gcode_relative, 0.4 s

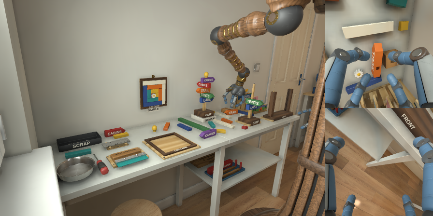R 324 -542 818, 63 9 -77, 12 -99 -1, 195, tips 0 -110 179, 109 0 179, 0 109 179, -109 0 179. L 723 -144 924, 35 -2 -93, 60 77 21, 66, tips 0 43 178, 42 0 179, 0 -42 179, -43 0 179. Base. Camera -489 990 1309, 89 -37 -26, -39 -92 1

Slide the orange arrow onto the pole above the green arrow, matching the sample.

T1 G91 G1 X-0.1 Y0.1 Z0.1
T2 G91 G1 X10.1 Y-8.2 Z-24.4 A1.0 B-0.1 C-2.7 S65.4
